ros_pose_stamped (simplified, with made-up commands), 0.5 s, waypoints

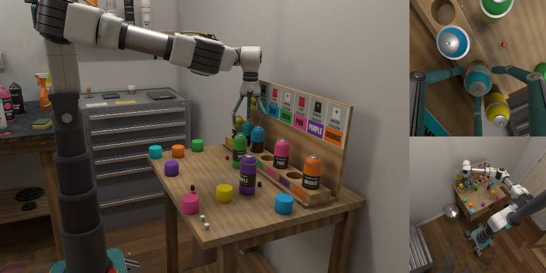R 671 -87 954, 0 0 -100, -50 86 0, 64, tips 0 -39 199, 33 20 199, -33 19 199. Base. Camera 28 -1172 1364, 36 87 -33, 92 -38 1
pose: {position: {x: 0.6709, y: -0.0873, z: 0.9541}, orientation: {x: 0.260, y: -0.966, z: 0.002, w: 0.001}}
gripper: {position: 0.0639}
thumb: {thumb_x: 0.0000, thumb_y: -0.0386, thumb_z: 0.1991}
index: {index_x: 0.0332, index_y: 0.0195, index_z: 0.1993}
middle: {middle_x: -0.0328, middle_y: 0.0193, middle_z: 0.1992}
base: {forward: 0.0000, left: 0.0000, turn_left: 0.000}

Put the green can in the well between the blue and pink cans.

pose: {position: {x: 0.6656, y: -0.0938, z: 0.9998}, orientation: {x: 0.260, y: -0.966, z: 0.002, w: 0.001}}
gripper: {position: 0.0646}
thumb: {thumb_x: 0.0000, thumb_y: -0.0389, thumb_z: 0.1992}
index: {index_x: 0.0334, index_y: 0.0198, index_z: 0.1993}
middle: {middle_x: -0.0333, middle_y: 0.0195, middle_z: 0.1992}
base: {forward: 0.0001, left: -0.0002, turn_left: 0.000}
